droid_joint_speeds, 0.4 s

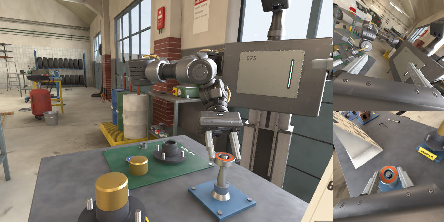R joints 83 21 -88 124 -65 -51 -37, 527 -7 112, 63 45 -63, 58 -82 0, 51. L joints 47 45 -6 129 -59 47 -68, 350 160 357, -29 -95 -7, -89 24 38, 110. Torso joints 715. Base. Camera 963 131 314, -79 -57 -21, -59 81 3

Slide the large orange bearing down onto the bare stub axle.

[-0.30, 0.07, -0.01, -0.11, 0.39, -0.17, -0.53, 0.65, 0.00, 0.00, 0.00, 0.00, 0.00, 0.00, 0.00, 0.00, 0.000, 0.000, 0.000, 0.000]
